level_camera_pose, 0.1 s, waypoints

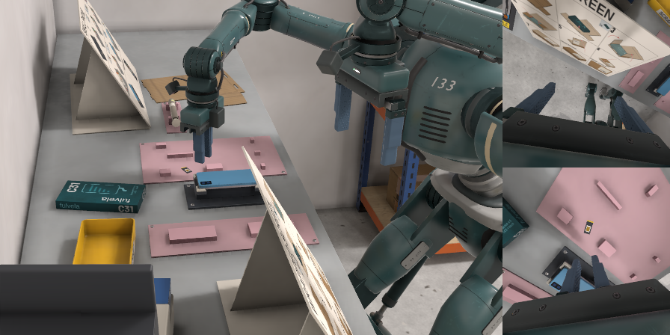R -87 725 1426, 0 100 1, 42 -1 91, 21. L 173 457 959, 0 100 0, -43 0 90, 110. Base. Camera 1570, 1 47 88, 100 -2 0
R478681606500600501542499591021 L543614490500600500457500590110 B500500500

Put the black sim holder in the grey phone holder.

R470682615500600502571499571021
